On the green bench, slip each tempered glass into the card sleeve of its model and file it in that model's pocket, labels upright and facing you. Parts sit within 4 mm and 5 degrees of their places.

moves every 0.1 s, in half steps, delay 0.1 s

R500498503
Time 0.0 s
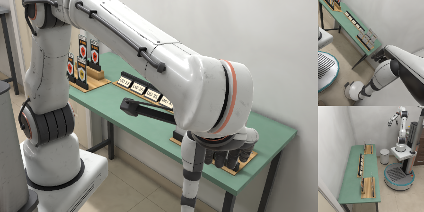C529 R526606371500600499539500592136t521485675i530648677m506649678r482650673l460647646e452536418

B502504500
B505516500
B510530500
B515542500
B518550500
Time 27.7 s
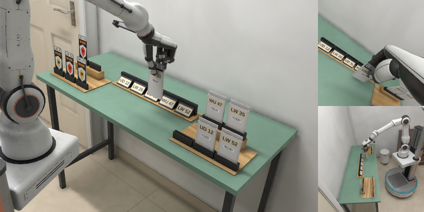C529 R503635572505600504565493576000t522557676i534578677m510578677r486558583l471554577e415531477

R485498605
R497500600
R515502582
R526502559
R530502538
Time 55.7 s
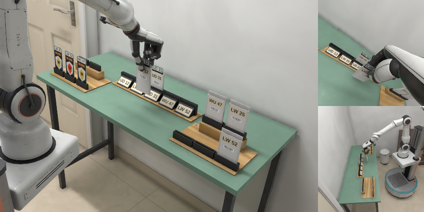C529 R489635581506600504567493574000t522556676i535576678m511577678r487558583l471555577e411531476

R448498597
R448498597
R449498598503502500500
R454498600
R462498600
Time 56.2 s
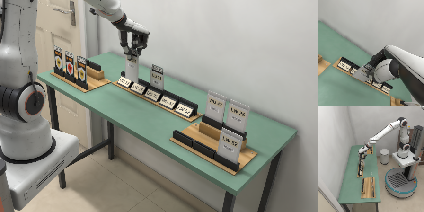C529 R475635608505600504568493573000t522556676i535576678m511577678r487558583l471555577e415534492

R473500597
R490500582
R502500566
R509500545
R509500528
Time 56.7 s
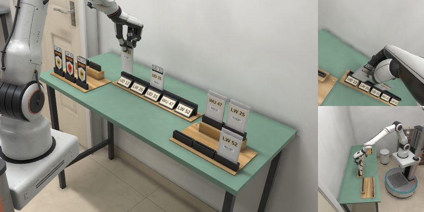C529 R470636632505600504568493573000t522556676i535576678m511577678r487558583l471555577e418542508

R506502511
R504502501
hold
hold
R500498497
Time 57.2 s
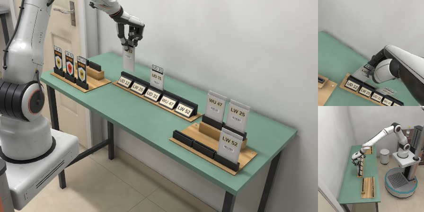C529 R471637634505600505568493573000t522556676i535576678m511577678r487558583l471555577e419543510

hold
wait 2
R501498496
R503498494
hold
hold
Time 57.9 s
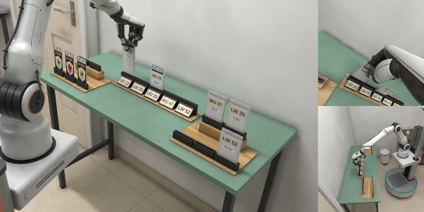C529 R472637634505600505568493573000t522556676i535576678m511577678r487558583l471555577e419542509

hold
R499508499
R499518499
R499524499
R500524497
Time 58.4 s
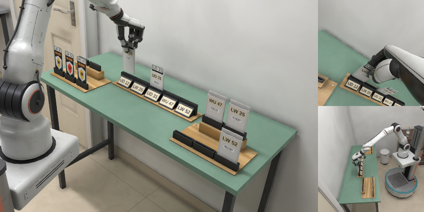C529 R471640634505600505568493573000t522556676i535576678m511577678r487558583l471555577e419543511

R500524497
R500526497
R500534497
R500538497
R500536497
